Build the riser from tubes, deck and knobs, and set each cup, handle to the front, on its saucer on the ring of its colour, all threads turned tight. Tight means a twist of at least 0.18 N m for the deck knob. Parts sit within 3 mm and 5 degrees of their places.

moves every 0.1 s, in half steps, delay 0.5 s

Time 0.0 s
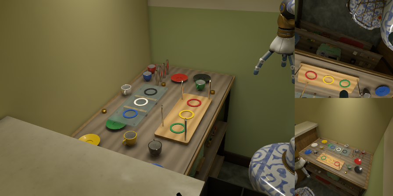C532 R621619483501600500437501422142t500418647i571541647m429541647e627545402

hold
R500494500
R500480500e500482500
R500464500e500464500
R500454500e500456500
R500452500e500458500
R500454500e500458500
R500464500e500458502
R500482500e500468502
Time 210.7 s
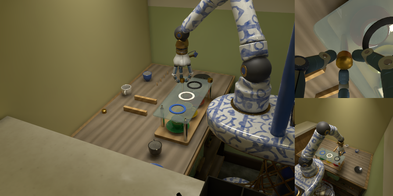C532 R535662561500600500521500402025t500480647i519511647m483510646e585545528

R500500500500570500500i488493493
R500498500500602500500m512492494
R500498500500614500500i486494493m513491493
R500498500500614500500t500513494i484493492m514490492
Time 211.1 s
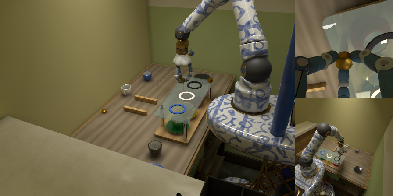C532 R535662561500600500531500405022t500482647i516510647m484509646e586545528

R500498498500612498500t500514493i483492490m516489490
R500498498500612498500t500515493i482491490m517489490
R500498498500614500500
R500498498500614500500
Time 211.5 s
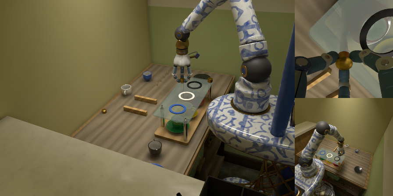C532 R535663561500600500465500406021t500482646i517509646m485509646e581543525

R500498498500614500500
R500498498500614500500
R500498498498612500500
R498498498498612500500
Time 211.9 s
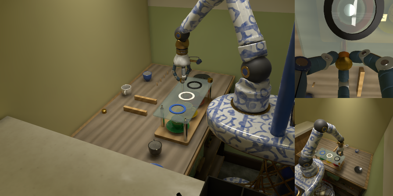C532 R535663561500600501406500465020t500482646i516509646m484508646e576542520

R498498498500614500500
R498498498500614500500
R498498498500614500500e486500490
R498498500500612500500
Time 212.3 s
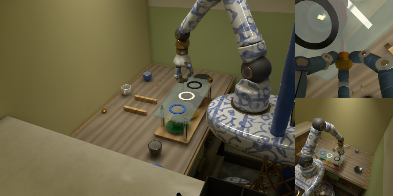C532 R535663561500600501412500548020t500482646i516509646m484508646e572542517

R498498500500612500500
R498498500500614500500i483491491m518488490
R498498500500614500500
R498498500500614500500
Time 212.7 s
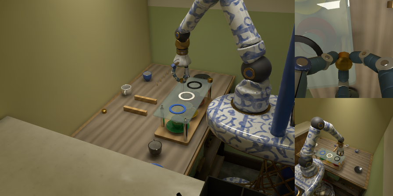C532 R535663561500600501479500598020t500482646i516510646m484508646e568542514

R498498500502614500500
R498498502502612500500
R500500502500612500500
R500500502500614500500t500507497i491495496m510494495
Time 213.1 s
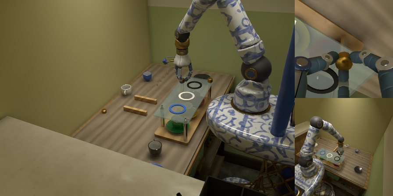C532 R535663560501600500559500580020t500482646i516510646m484508646e563542510

R500498502502614500500t500501500i500500501m501500500
R500498502502588500500t500499500i501500500m499500500
R500500502500542500500t500498500i501501500m499500500
Rt500498499i501501499m498500499
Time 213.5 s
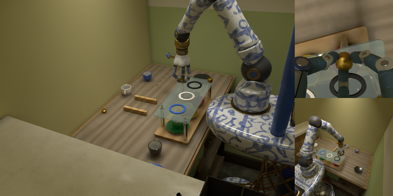C532 R535663560501600500600500508020t500482646i515510646m484508646e558543507

Rt500497499i502502499
Rt500496500i503502500m497501500
Rt500497500i502501500m497502500
R500500498500474500500t500496500i504502500m496503500
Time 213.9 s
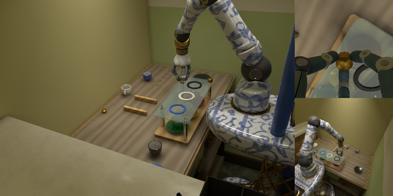C532 R535662560500600500586500449024t500481647i517511647m482510647e554545504

R500500498500428500500
R500500500500398500500t500497500i503501500
R500498500500388500500
R500498500500386500500
